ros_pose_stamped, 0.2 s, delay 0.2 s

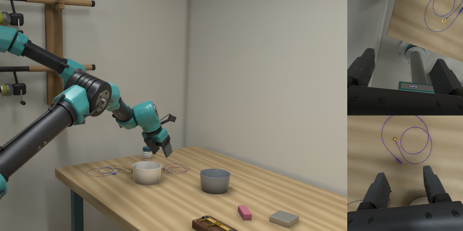R 866 9 91, 49 4 -87, 8 -100 1, 58. L 629 278 206, 0 0 -100, 0 -100 0, 94. Camera -269 -1138 521, 71 68 -17, 69 -72 3
right_pose: {position: {x: 0.8663, y: 0.0092, z: 0.0910}, orientation: {x: -0.966, y: -0.042, z: -0.257, w: 0.007}}
right_gripper: {position: 0.0577}
left_pose: {position: {x: 0.6292, y: 0.2782, z: 0.2062}, orientation: {x: -1.000, y: 0.000, z: 0.000, w: 0.000}}
left_gripper: {position: 0.0940}

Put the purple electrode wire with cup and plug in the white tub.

right_pose: {position: {x: 0.9297, y: 0.0312, z: 0.0499}, orientation: {x: -0.945, y: 0.000, z: -0.328, w: 0.001}}
right_gripper: {position: 0.0707}
left_pose: {position: {x: 0.6292, y: 0.2784, z: 0.2061}, orientation: {x: -1.000, y: 0.000, z: 0.000, w: 0.000}}
